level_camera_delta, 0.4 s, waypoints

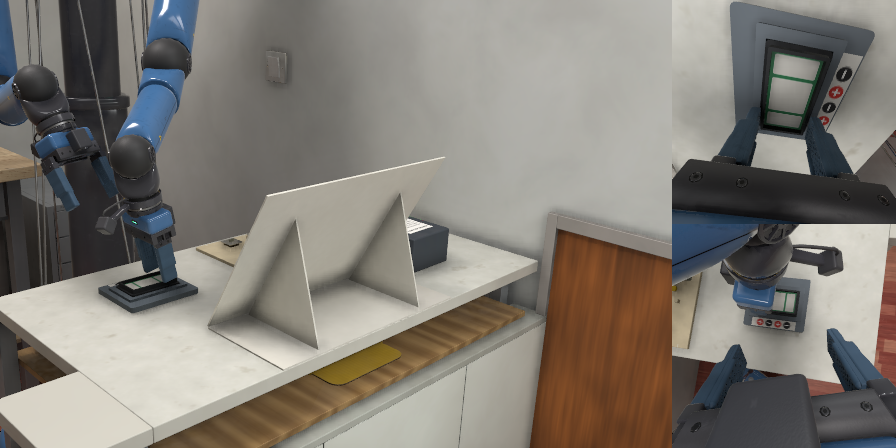R -429 388 1323, 48 84 -24, -46 0 -89, 94. L -307 519 1304, 14 98 14, -70 0 71, 52. Base. Camera 562, 1 31 95, 100 -4 0

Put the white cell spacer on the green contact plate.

R500500500 L514476508500500500512 B500500500
